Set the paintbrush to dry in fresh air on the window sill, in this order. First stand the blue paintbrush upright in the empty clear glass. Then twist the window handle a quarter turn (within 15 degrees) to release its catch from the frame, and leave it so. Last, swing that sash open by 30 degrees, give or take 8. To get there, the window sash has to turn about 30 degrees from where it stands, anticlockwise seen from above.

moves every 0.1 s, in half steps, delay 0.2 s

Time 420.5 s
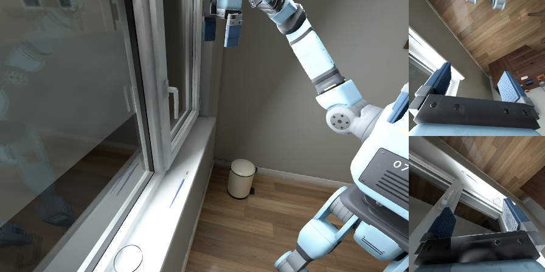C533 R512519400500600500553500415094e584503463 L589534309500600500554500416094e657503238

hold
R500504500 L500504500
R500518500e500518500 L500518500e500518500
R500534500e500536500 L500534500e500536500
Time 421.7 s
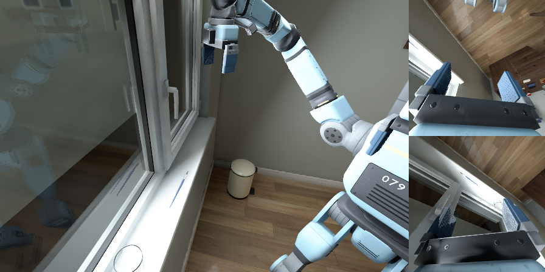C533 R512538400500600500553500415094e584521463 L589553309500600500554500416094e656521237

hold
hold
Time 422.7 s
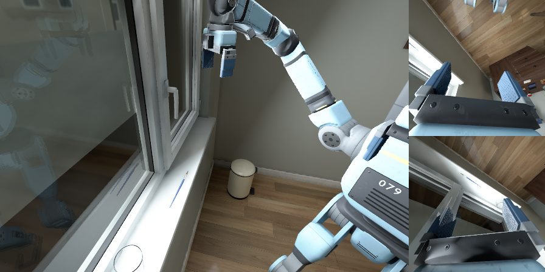C533 R512540404499600500546500411094e585524465 L589554309500600500554500416094e657523238

R488526575497542502500
R486536587497550502500
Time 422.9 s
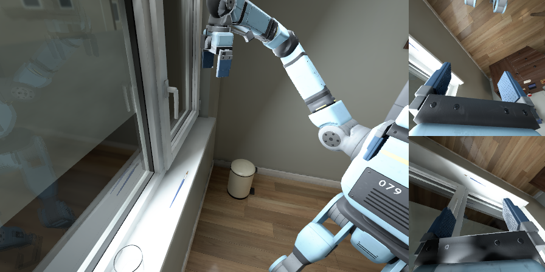C533 R510543413498600499531499405094e586527469 L589554309500600500554500416094e657523237

R488546593498554501500
R488556595497558500500
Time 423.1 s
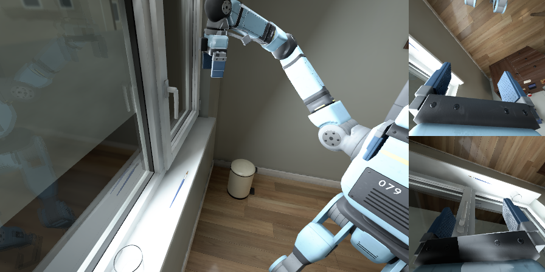C533 R509546420497600498516499401094e588531475 L589554309500600500554500416094e657523237

R489566597496564498500
R490580594496566498500
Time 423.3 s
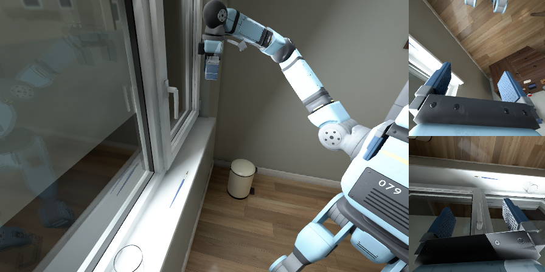C533 R507554434497600497487497401094e590536481 L589554309500600500554500416094e657523237

R491592586498566497500
R490602574496568495500e509574546
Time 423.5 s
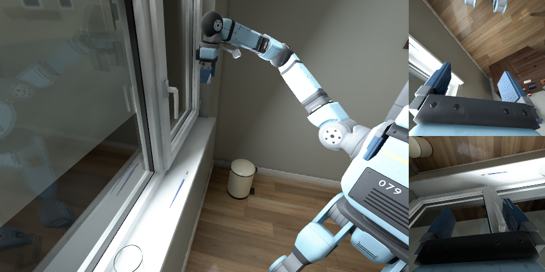C533 R506561441497600496468496405094e592543488 L589554309500600500554500416094e657523237

R491610559497566492500e502584543
R489616543497564492500e496586535
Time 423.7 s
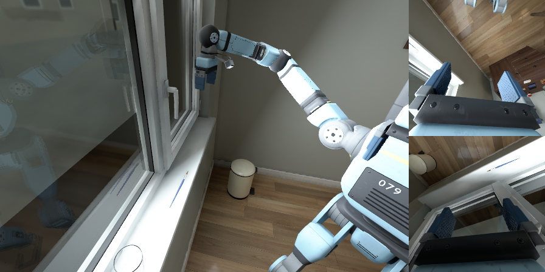C533 R505572450498600495444495417094e593551493 L589554310500600500554500416094e657523238

R488620524499562491500e490586527
R488620504499558491500e480584517
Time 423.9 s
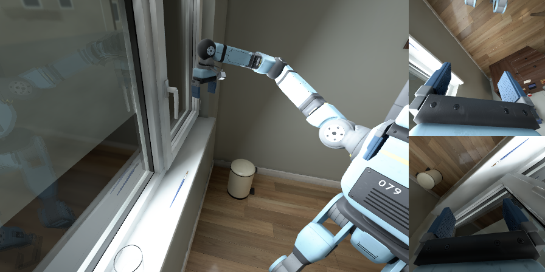C533 R503585455500600494425496434094e593561497 L589554310500600500554500416094e657523238

R487614485501556492500e478584511
R486608471502552493500e471576501
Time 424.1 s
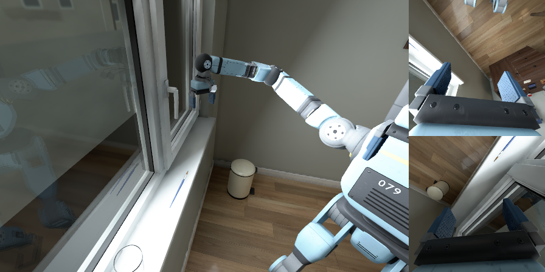C533 R502602455502600493409499458094e591571499 L589554310500600500554500416094e657523238

R485602456504546495500e465570493
R486592443504542495500e462568488
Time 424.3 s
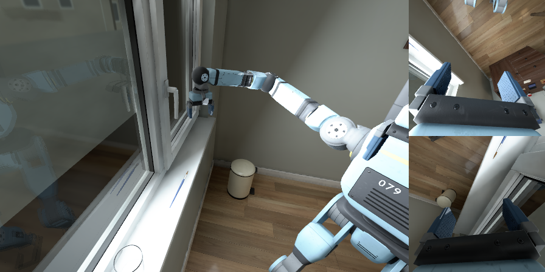C533 R500614451504600494403502476094e588579499 L589554310500600500554500416094e657523238

R487580435503538498500e458558483
R488568432504534499500e462550478
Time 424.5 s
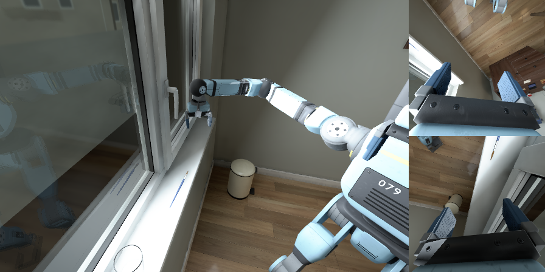C533 R499622446505600494401504488094e584587498 L589554310500600500554500416094e657523238

R489556431506530501500e461544477
R491546433504526502500e462536475
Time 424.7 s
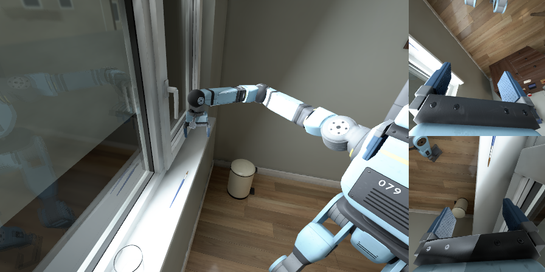C533 R498630439504600496400504502094e579593495 L589554310500600500554500416094e657523238

R491538437504522502500e467526475 Le500498500
R494530445504520502500e469518478
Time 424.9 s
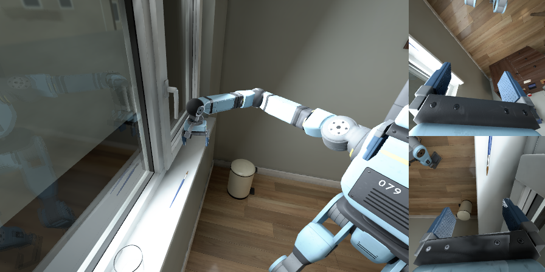C533 R497636429503600497401503514094e575597492 L589554309500600500554500416094e657523237

R496520451502516503500e476514480
R498516460502512503500e481512484 L500500500
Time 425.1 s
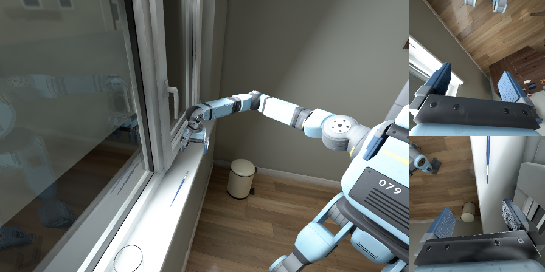C533 R496639425502600499402502520094e572599490 L589554309500600500554500416094e657523238

R499512471502508503500e486510488
R498508484501504502500e494504495
